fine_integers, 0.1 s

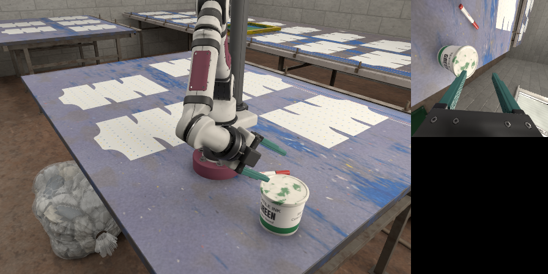R 304 -91 203, 10 81 -58, 7 57 82, 60. Camera 672 -560 583, -70 53 -47, 60 80 1
30445,-9055,20317,1641,27367,14185,6018

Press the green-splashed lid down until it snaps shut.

done
